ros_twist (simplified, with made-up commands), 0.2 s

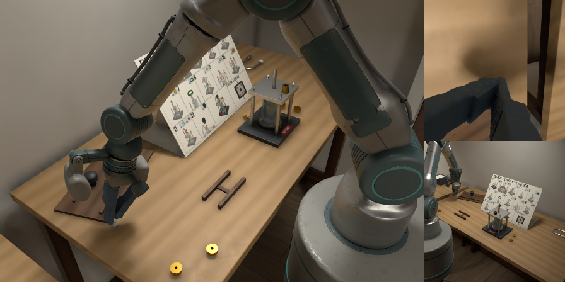R 468 353 44, 9 28 -96, 29 91 29, 0. Base. Camera -65 611 695, 52 -58 -62, -75 -66 0

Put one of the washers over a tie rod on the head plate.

twist: {linear: {x: 0.005, y: 0.004, z: -0.004}, angular: {x: -0.30, y: -0.18, z: 0.92}}
gripper: {position: 0.000}
cmd_vel: {linear: {x: 0.000, y: 0.000}, angular: {z: 0.00}}
